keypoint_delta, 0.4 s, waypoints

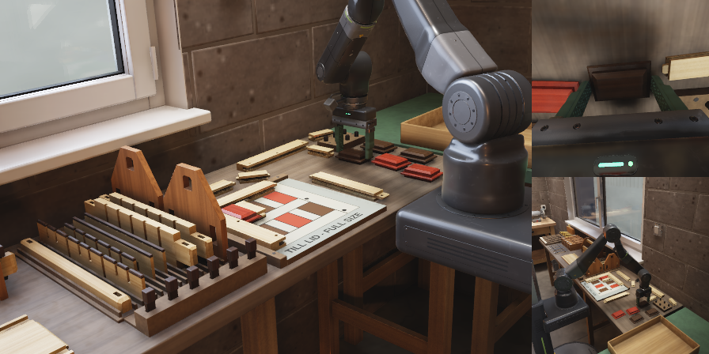R 205 532 1602, -1 100 0, -71 0 70, 85. Base. Camera 1359, -2 35 94, 100 6 0

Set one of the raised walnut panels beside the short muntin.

R500500500483500517517500483
